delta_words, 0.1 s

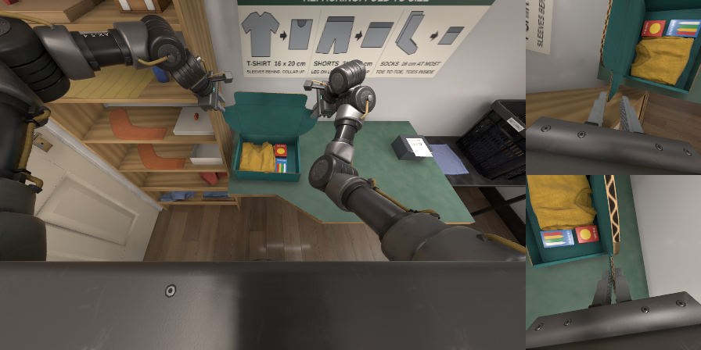R 204 460 587, -17 91 39, 0 -39 92, 9. L -156 416 582, 21 85 48, -4 50 -86, 25. Base. Head 0 57. Camera 714, 0 84 54, 100 0 0

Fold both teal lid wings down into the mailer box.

R right 0 tipaway 0 open 1 L right 2 down 6 away 9 B500500500
